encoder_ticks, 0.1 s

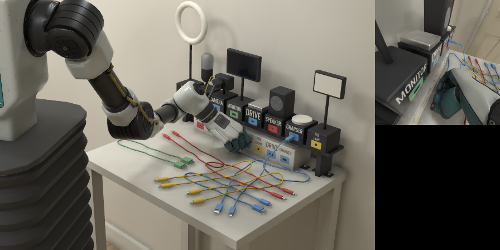R joints 29 8 51 -39 -75 131, 541 -441 16, 42 -20 -88, -43 -90 0, 4, tips 18 33 106, 18 61 108, 6 43 74, -10 41 66, -21 39 60. Torso joints 422. Base. Camera -1067 -713 809, 88 24 -41, 26 -96 1
2379,2138,2626,1603,1194,3536,4,18,33,106,18,61,108,6,43,74,-10,41,66,-21,39,60,422,0,0,2048

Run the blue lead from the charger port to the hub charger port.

2402,2140,2562,1596,1231,3559,2,18,34,106,18,59,108,6,44,74,-10,41,66,-21,39,60,422,0,0,2048
